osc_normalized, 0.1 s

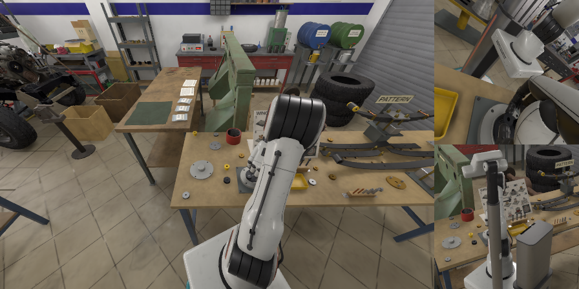R 343 -275 55, 9 7 -99, -65 76 -1, 9, tips 25 45 155, 25 87 156, 9 64 89, -15 61 79, -31 60 72. Base. Camera 16 120 720, 66 -31 -69, -42 -91 0

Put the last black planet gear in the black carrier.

[0.001, 0.002, -0.014, 0.000, 0.000, 0.000, 1.00, 0.000, 0.000, 0.000, 0.000, 0.000, 0.000, 0.000, 0.000, 0.000, 0.000, 0.000, 0.000, 0.000, 0.000, 0.000, 0.000, 0.000, 0.000]
